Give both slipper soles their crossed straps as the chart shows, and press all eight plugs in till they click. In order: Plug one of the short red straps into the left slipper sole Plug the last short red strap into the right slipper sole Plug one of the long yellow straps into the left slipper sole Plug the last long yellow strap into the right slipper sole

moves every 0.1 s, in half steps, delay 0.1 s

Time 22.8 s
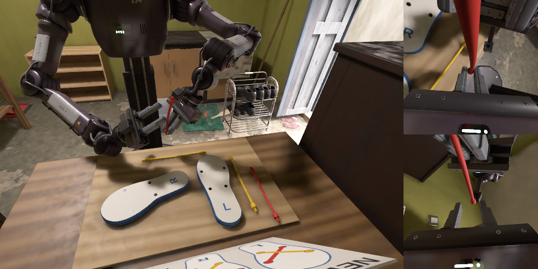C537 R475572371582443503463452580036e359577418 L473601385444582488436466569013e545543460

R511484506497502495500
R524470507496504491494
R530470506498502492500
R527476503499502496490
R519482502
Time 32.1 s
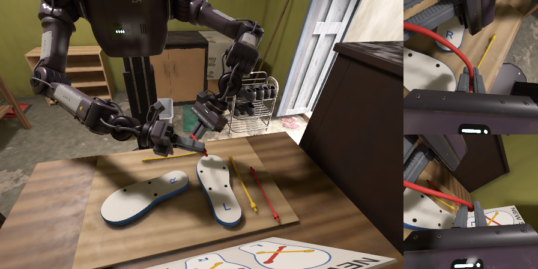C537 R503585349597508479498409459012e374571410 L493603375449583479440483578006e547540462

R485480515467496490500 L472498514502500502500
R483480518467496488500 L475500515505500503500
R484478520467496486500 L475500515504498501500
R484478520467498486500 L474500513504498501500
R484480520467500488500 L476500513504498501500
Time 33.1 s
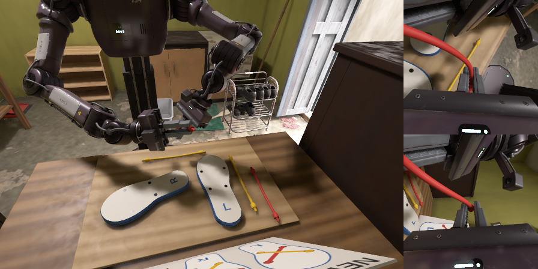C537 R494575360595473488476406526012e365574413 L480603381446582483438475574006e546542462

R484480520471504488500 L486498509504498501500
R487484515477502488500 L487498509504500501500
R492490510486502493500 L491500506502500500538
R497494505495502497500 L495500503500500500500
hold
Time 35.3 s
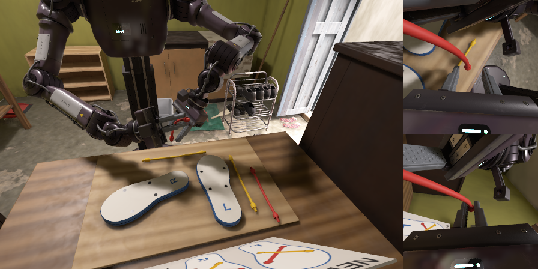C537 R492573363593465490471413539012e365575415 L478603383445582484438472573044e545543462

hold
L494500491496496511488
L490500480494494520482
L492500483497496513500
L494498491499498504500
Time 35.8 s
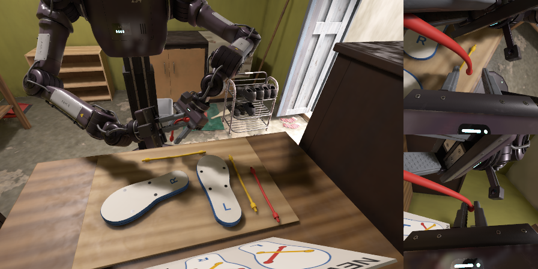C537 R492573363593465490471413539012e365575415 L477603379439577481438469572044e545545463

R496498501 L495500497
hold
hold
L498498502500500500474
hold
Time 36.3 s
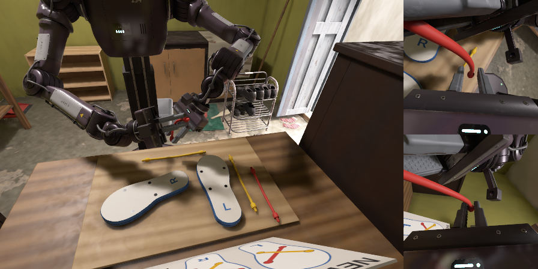C537 R492573363593465490471413539012e364575415 L477603379438576480438468572014e545545462

hold
hold
R498500500
R505504495511498504500 L504498499498500498500
R512510487524496509500 L509498496496500499500
R513512483529496512500 L513498495495502497500
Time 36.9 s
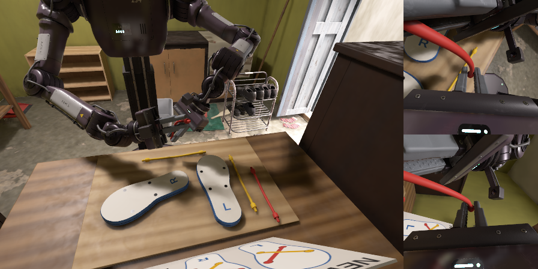C537 R494574360595470488474408528012e365575414 L479603378439576479438470573013e545545463

R514514481531496514500 L515500495495502497500
R514516481533498514500 L515498493495502497500
R514516481533498514500 L515498493495502497500
R512516481533500512500 L517498494495502497500
R513516483535500511500 L519498494495502497500
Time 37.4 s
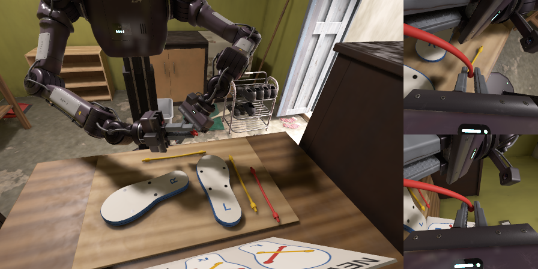C537 R498579355598485484485401500012e368573412 L483603376440577477439475575013e546544463

R515514483535500511500 L519498494493502497500
R513514483533502512500 L519496492493502497500
R513516483533504512500 L521498492496502499500
R513516483535504511500 L521498494496502499500
R511516485535504511500 L521498494495502497500
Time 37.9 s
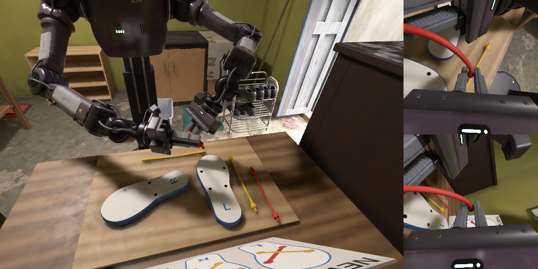C537 R503584350598502480496406467012e373572410 L489603374441577475440479577013e546543464

R510516488533506512500 L523498493495502495500
R510518488533506512500 L523498493495502497500
R510518488533508510500 L525498493495502497500
R510516490533508510500 L527498492495502497500
R510518490535508511500 L525498493493502497500
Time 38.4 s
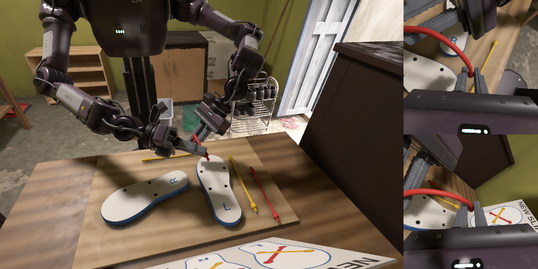C537 R506589346595520477502421439012e379570409 L497603371443578473441485579013e547541464

R508516490535510511500 L525498493493502497500
R509516494533512510500 L525500493495502497500
R507518494531512510500 L525500491495502497500
R507516496531512510500 L523500491495502497500
R507516496533514510500 L525500491495502497500
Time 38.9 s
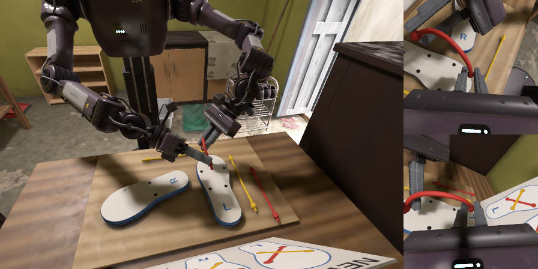C537 R510595344590537476501444417012e387567408 L504603368445578470443490581013e547540463

R506518499533516510500 L524500489495502497500
R506518501531516510500 L524502489
R504516501531516510500 L523504491495502497500
R504516501531516510500 L523504491
R503518504531518510500 L522502489495502497500
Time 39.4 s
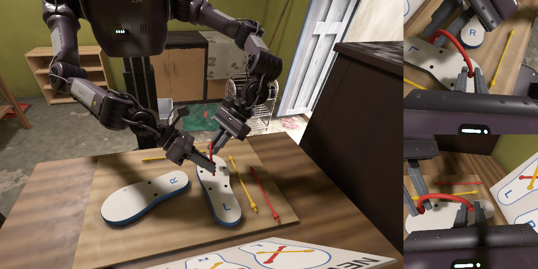C537 R512600343581553476490471405012e396564407 L512605365446578469444494583013e547539461

R503518505529518510500 L520504488495502497500
R502520508529520510500 L520506488495500497500
R504524507529520510500 L522512487496500499500
R504526509526520509500 L522516489496502499500
R502524510518514507500 L514518491
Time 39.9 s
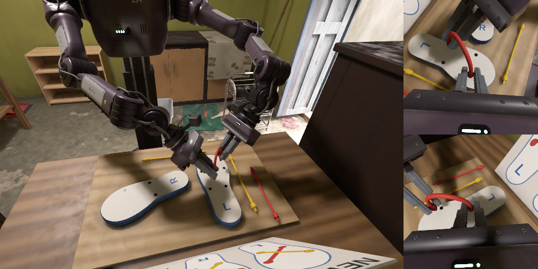C537 R514607344571567478473496404012e405560408 L519608361446578467446498584013e545539458

R500522508509508504500 L507516496498500498500
R497510505504504501500 L502508500
L498502502500500498500
R496496503
R496498503
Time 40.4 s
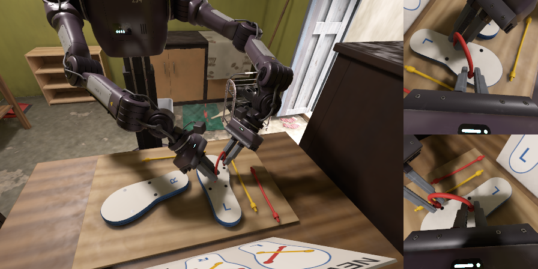C537 R514610345569569478470500405012e406560409 L520611361447578466446500584013e544539457

R496498501 L496496501
R491496494 L493496493498500502500
R483492487 L489496486496500503500
R478492484 L488496482496500503500
R481494486 L486494482499500504500
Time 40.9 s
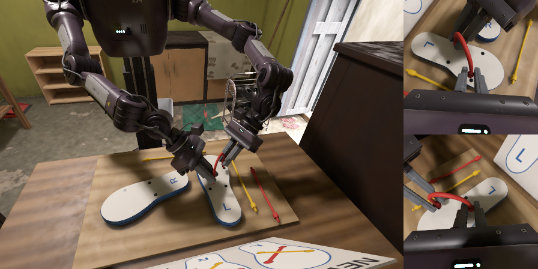C537 R511610341569569478470500405012e406559408 L518610357445576465446500584013e542539454

R488496492
R494496499 L496498501
hold
hold
hold
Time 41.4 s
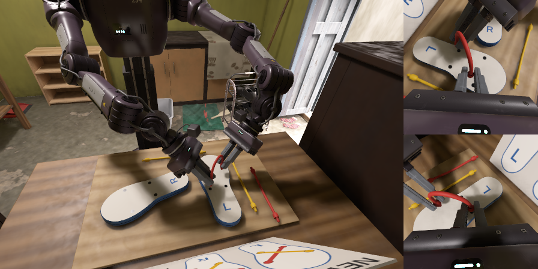C537 R511609340569569478470500405012e406558407 L518610356445576465446499584013e541539452

hold
R495498503 L495498503
R495498503
hold
hold
R495502505 L498504502498500500500
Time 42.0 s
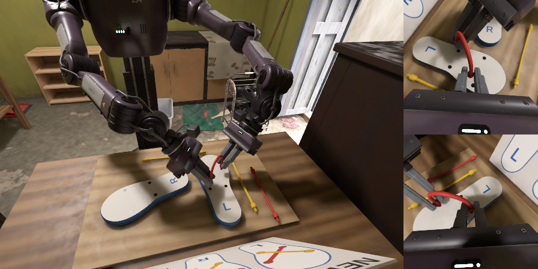C537 R510610340569569478470500405012e405558407 L518610356445576465446499584013e541539453

R497508505498500498500 L499510504
R497510505 L497508505498498500500
R497510505
R495508503
R496508503
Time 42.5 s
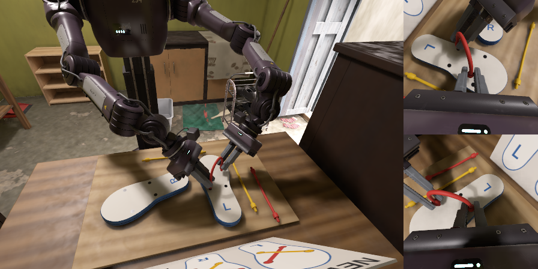C537 R510613341569569477470499405012e405559408 L518612356445575464445500584013e541541454

R496510503
R496510503
R495516503 L501498506
R495522503 L504498509
R495524505 L505498513
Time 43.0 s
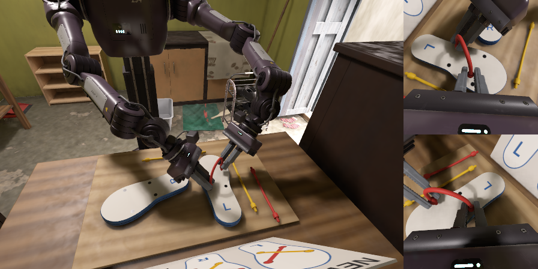C537 R511615340570567477470499405012e406559408 L518612358445575464446500584013e542541454

R493528506 L507498515
R493528506 L507500515
R493522506 L505500513
R491510506 L504500509
R491502506 L503498505
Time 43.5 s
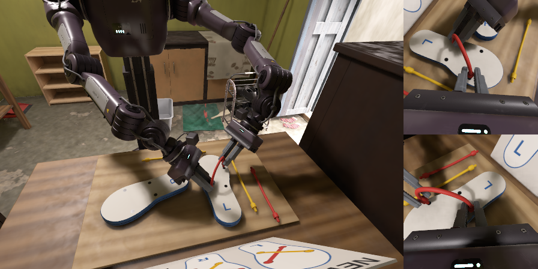C537 R511616340570567477470499405012e407559408 L520612361445575464445500584013e544541457

R491500506
L497494505
R493498506
hold
hold
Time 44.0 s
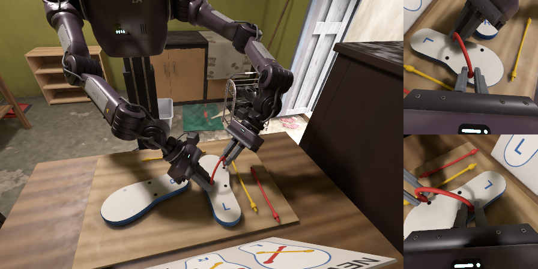C537 R511616341569568477470499405012e406559408 L521612361445575464445500584013e544541458

hold
L496504503
L495508503
L496510503
L498510502
L498510502
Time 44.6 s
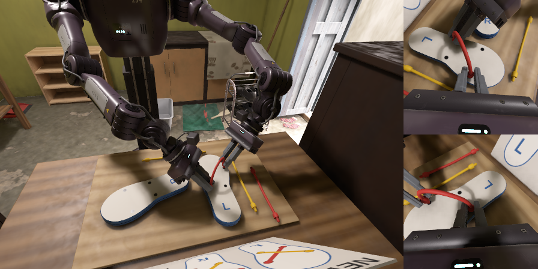C537 R511616341569568477470499405012e406559408 L520614361445575464445500584013e543542458

L499512504
L499518504
L499522504
L499526504
L499530504502500498500
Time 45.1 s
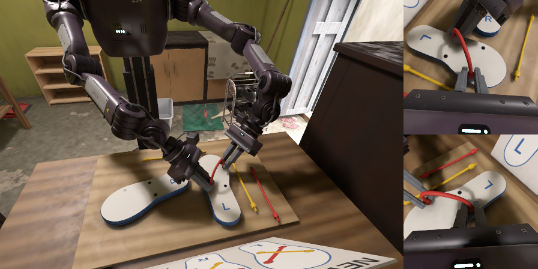C537 R511616341569568477470499405012e407559408 L520616361444574463446500584013e543543457

hold
hold
L499512504
L499504504
L499502504
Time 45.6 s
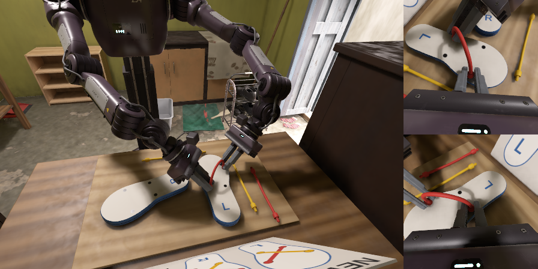C537 R510616341569568477470499405012e407559408 L520617361444574464446500584013e542543457

hold
L499500504
hold
R494498501500500500514 L499500504502500498514
L499500504502500498513
hold
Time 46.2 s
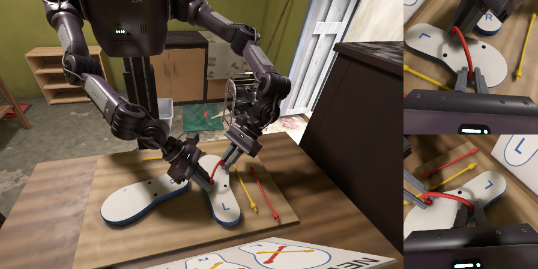C537 R510616341569569478470499405016e406559408 L520617361444575464446500584013e543543457

R496498503
hold
hold
R493494506 L499494504e499492494
R478482511 L513480512
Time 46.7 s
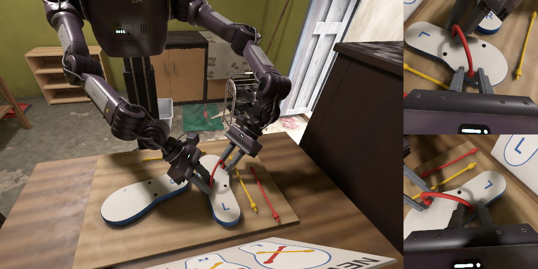C537 R510616341569569478470499405026e406560408 L521616361445575464446500584026e543542457

R460468514e452526495 L526466519498500498500
R451458520495498497500 L534458518491506494500
R452458524491494496500 L538460508483510489500
R464468522489490494500 L532472496481514486500
R477478515487490495500 L522486485478516482500
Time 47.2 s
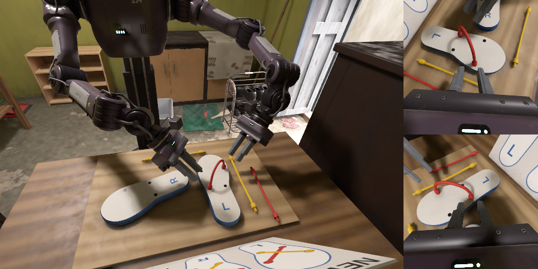C537 R499607345572565476474494404026e389569409 L530608363448575460452513587026e548537463

R480482514485490495500 L516492478476516480500
R481480516483490495509 L516494476475516479505
R481480516485490495500 L515492474477516478500
R481480516484492493500 L517492474477516478500
R481480516484492493500 L516494470477516478500
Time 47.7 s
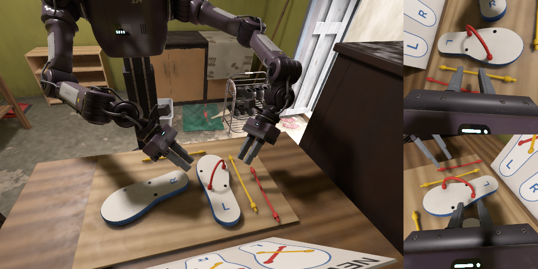C537 R494601350578557473482479404034e379574412 L536606355457575450474543586031e548536463

R479480519485492495500 L516496468479516476497
R479478519483492495500 L516496466481516475500
R481478518483492495500 L516498468481514477500
R479476517485492495500 L516498466481514475500
R477476519485492495500 L516500466480516473500
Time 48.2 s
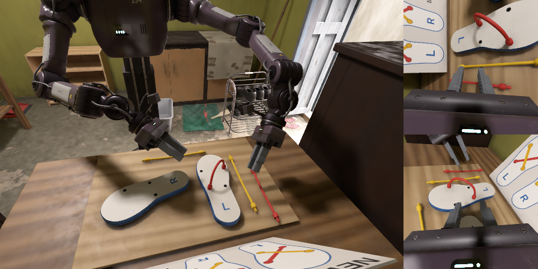C537 R489596354582550471488466407035e369576415 L541606346465574443497560580028e546535458

R477476519483492495500 L514498467480516473500
R479476519483494495500 L514498469483514475500
R477474517482494493500 L514498469482514473500
R475474517483494495500 L512500469484516471500
R475472517483494495500 L512500471484514471500
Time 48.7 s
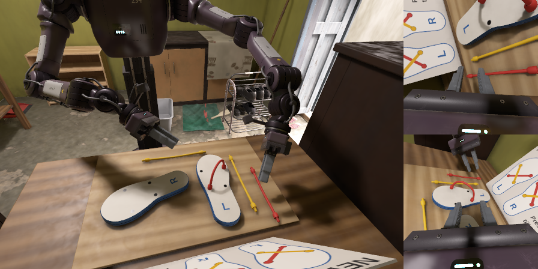C537 R483589358586541469491452413035e359577418 L546607337474572436526569567028e543535453

R477474519483494495500 L510498471484514471500
R477474517483494495500 L509500476486514470500
R477474517483494495500 L507500476488514472500
R477472515483494495500 L510502480488514472500
R477474517483494495500 L506502480488514470500
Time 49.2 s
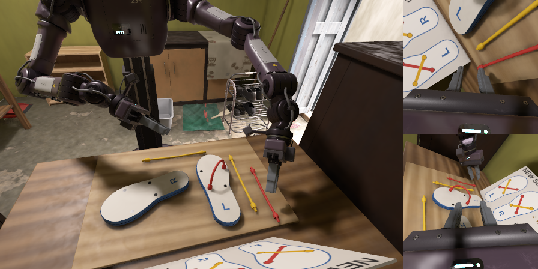C537 R477582363589532468494438422035e350577422 L549608329484569429554566553028e539535448

R477474515481496496500 L507502484488512470500
R477474515483496495500 L505500485490512469500
R478474515482496493500 L504502489489512467500
R478476513481496496500 L504502489489514467500
R478476513481496496500 L505504493492512469500
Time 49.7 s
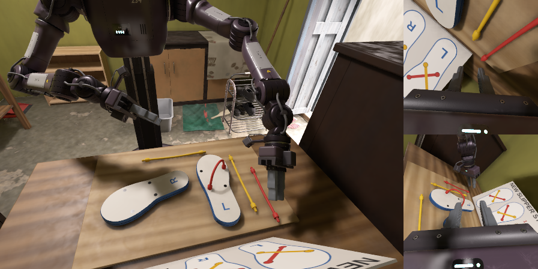C537 R471575366591523467494425434035e342575426 L551609324495565424578550538028e538536447

R480476512483496495500 L503502493494510469500
R480480510483496495500 L502504498493512467500
R482480510481498496500 L502504498493512467500
R484482509481498496500 L502506500496512468500
R486482509483498495500 L500504500496510468500e489498488
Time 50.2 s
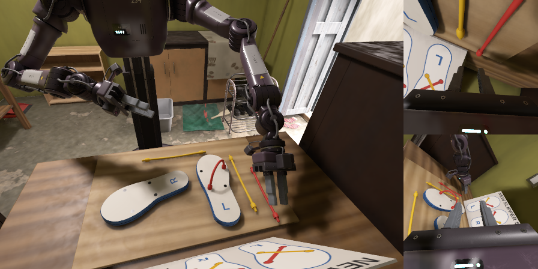C537 R466570369593513466493415448035e336573429 L552611323506560420593525526028e537536446

R485484507481498496500 L500506502496510468500
R485486507478498494500 L498508502498510468500
R489490506481498496500 L501512504499508474500
R493492506483498497500 L500510502499504484500
L501506504
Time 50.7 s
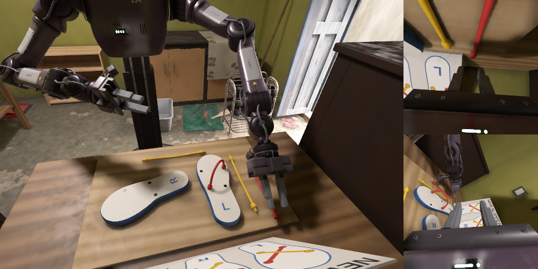C537 R463567370594503467490407463035e332572432 L553614323515556419598501518028e536536445

R498500502498500498500 L496500503500500498500
hold
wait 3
R500498502 L500498502
R502498502 L502496502
R502500502
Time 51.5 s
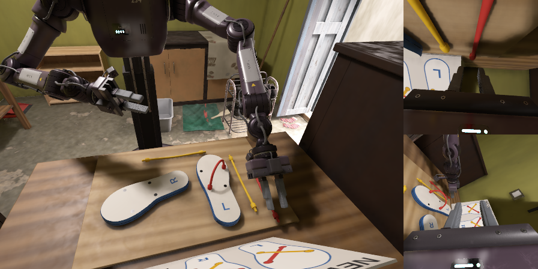C537 R463567370594502467489407464035e333572432 L553614322515556419598500518028e536536445

hold
L499498504
hold
L499506504
L497520505498502500500
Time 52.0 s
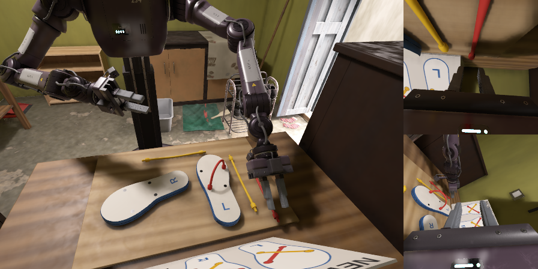C537 R464567370594502467489407464035e333572432 L553615323515556419598500518028e535537445

L496528503498504500494
L500524502
L499518504
L498512502500498500504
L498508502
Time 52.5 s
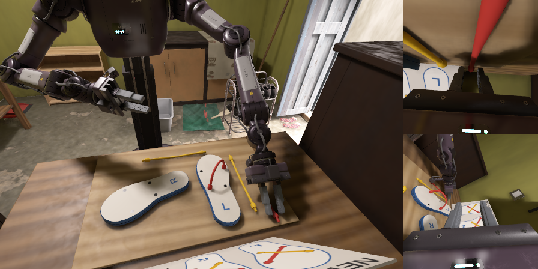C537 R464567370594502467489407464035e333572432 L553622323514556418599500517022e532542443

hold
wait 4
L499502504
L499504504
hold
hold
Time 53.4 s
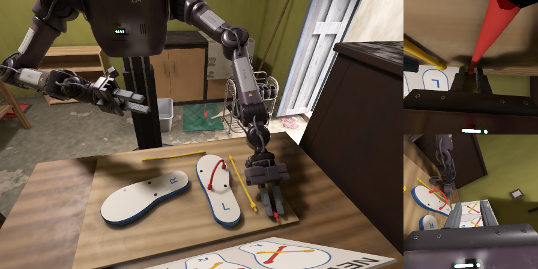C537 R464567370594502467489407464035e333572432 L553622323514555418598500517022e531542443

L498502502
L498500502502500500478
hold
hold
hold
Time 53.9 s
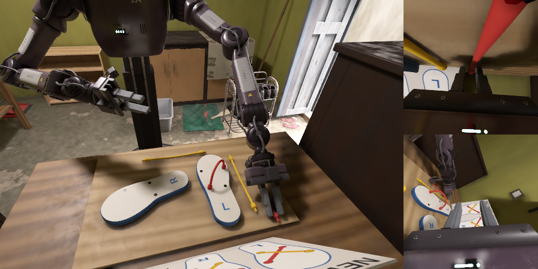C537 R464567370594502467489407464035e333572432 L553622322515555418598500517013e531542443

hold
hold
L499496504500500502500
R498500502491500498500 L496480509501500506500
R498500502483500497500 L489460517502498510500
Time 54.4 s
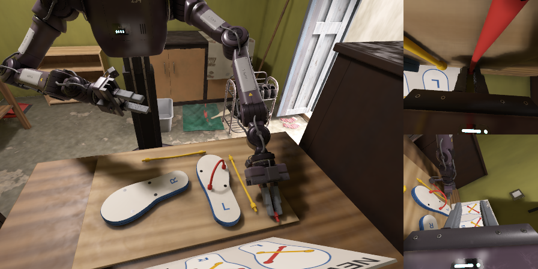C537 R464567370594501467489406467035e333573432 L553621323513556418598502517013e533541444

R499500504479500496500 L483450528504492520500
R498500502476502495500 L475452538506490529500
R498502502478502494500 L471458539509490535500
R498502502481500496500 L471466537509488535500
R498502500483500495500 L470474535511488533500
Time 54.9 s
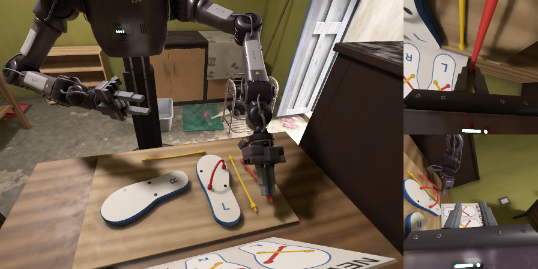C537 R464568370594490467485402486035e333574434 L546609332505563423592526528013e544531454

R498502500487502495500 L470478535513488532500
R498502502487502497500 L468478535513486532500
R498500502485502497500 L467476537512486530500
R498500500485502497500 L467476537512486530500e511482514
R498502502487502497500 L465480538514486530500e508484511
